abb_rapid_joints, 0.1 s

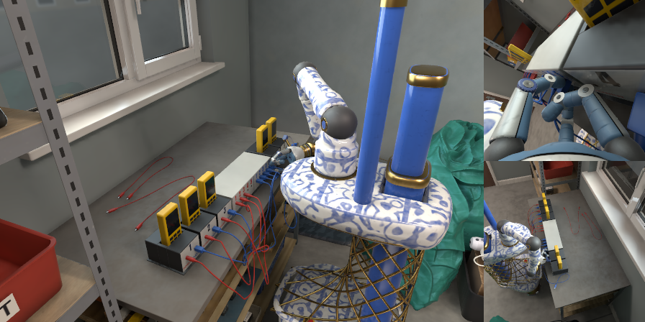R joints 50 70 -17 117 73 93 -21, 342 -120 811, 63 76 -19, 3 -26 -97, 13, tips 0 -7 140, -18 -10 95, -7 13 147. Torso joints 529. Base. Camera -142 1044 1501, 42 -78 -47, -89 -46 -4
MoveAbsJ [50.3,70.1,-17.3,117.1,73.0,92.9,-21.4], vmax, fine, tool0;
g_MoveTo 12.5;
Set_thumb [0.0,-7.1,140.0];
Set_index [-17.6,-10.4,94.5];
Set_middle [-7.2,13.5,147.4];
Set_torso [528.8];
Set_base [0.0,0.0,0.0];

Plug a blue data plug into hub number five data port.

MoveAbsJ [50.1,70.3,-16.8,116.4,73.4,93.1,-20.5], vmax, fine, tool0;
g_MoveTo 0.1;
Set_thumb [0.0,-2.1,138.0];
Set_index [-18.6,-10.4,96.6];
Set_middle [3.7,-5.6,138.2];
Set_base [-0.1,0.0,0.0];
